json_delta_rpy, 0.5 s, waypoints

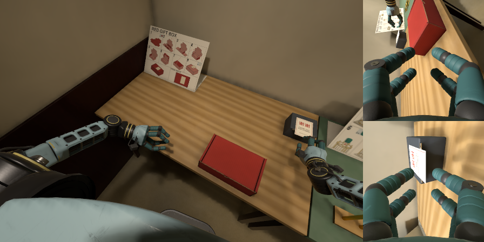R 601 -386 868, 90 -13 -42, -42 6 -91, 25, tips 19 -21 131, 19 20 131, -19 20 131, -19 -20 131. L 389 199 890, 19 -92 -34, -41 24 -88, 23, tips 19 19 131, 19 -20 131, -19 -19 131, -19 20 131. Base. Head 20 54. Camera 121 25 1475, 55 20 -81, 34 -94 0

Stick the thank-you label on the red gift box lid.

{"right": {"position": {"x": 35.2, "y": -4.8, "z": -22.8}, "thumb": {"thumb_x": 0.0, "thumb_y": -0.2, "thumb_z": 0.0}, "index": {"index_x": 0.0, "index_y": 0.2, "index_z": 0.7}, "middle": {"middle_x": 0.0, "middle_y": 0.2, "middle_z": 0.1}, "ring": {"ring_x": 0.0, "ring_y": -0.7, "ring_z": 0.7}}, "left": {"position": {"x": 0.1, "y": 0.0, "z": 0.0}, "thumb": {"thumb_x": 0.0, "thumb_y": -0.1, "thumb_z": -0.5}, "index": {"index_x": 0.0, "index_y": -0.1, "index_z": -0.3}, "middle": {"middle_x": 0.0, "middle_y": -0.1, "middle_z": 0.0}, "ring": {"ring_x": 0.0, "ring_y": -0.4, "ring_z": 0.1}}}
